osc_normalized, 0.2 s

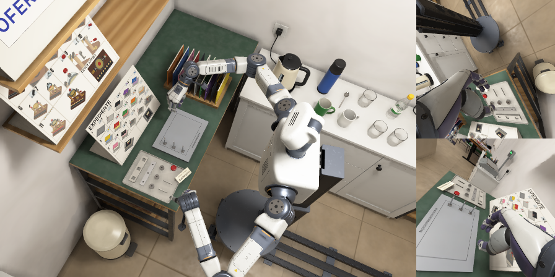R 575 -302 154, 3 10 -99, 47 88 10, 25, tips 15 27 125, 24 66 126, 6 67 125, -10 40 66, -21 39 60. L 469 182 189, 68 -30 -67, 73 23 64, 40, tips 15 -18 125, 24 -73 125, 6 -74 125, -10 -40 66, -21 -39 60. Camera 398 645 1703, -1 -46 -89, -98 -17 10

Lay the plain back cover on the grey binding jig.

[-0.047, -0.254, 0.063, -0.019, 0.023, -0.291, 0.71, 0.000, 0.004, 0.000, 0.000, -0.011, 0.001, 0.000, -0.004, 0.000, 0.000, 0.000, 0.000, 0.000, 0.000, 0.000, -0.038, -0.325, -0.038, -0.073, -0.397, -0.205, 0.46, 0.006, -0.069, -0.012, -0.006, 0.040, -0.006, 0.000, 0.039, -0.013, -0.001, 0.000, -0.020, 0.000, -0.001, -0.011]
